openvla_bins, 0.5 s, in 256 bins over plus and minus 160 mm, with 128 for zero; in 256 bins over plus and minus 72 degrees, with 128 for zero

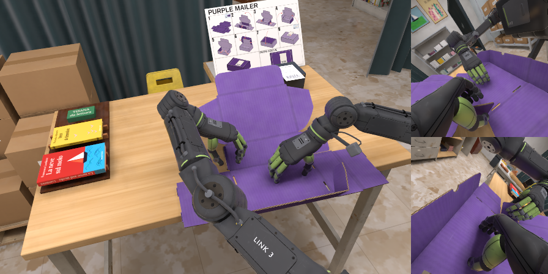R 245 109 848, 5 72 69, -97 19 -13, 70, tips 14 7 124, 19 93 125, 4 90 125, -13 92 122, -28 93 108. L 68 64 842, 26 81 53, -97 21 14, 34, tips 15 -21 124, 21 -69 125, 4 -71 125, -12 -71 121, -27 -74 109. Base. Camera 1461, -6 -76 -64

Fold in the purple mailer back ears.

128 128 128 128 128 128 189 128 128 128 128 128 128 128 128 128 128 128 128 128 128 128 128 128 128 128 128 128 47 128 123 128 128 134 128 128 134 128 128 133 128 128 134 128 128 128 128
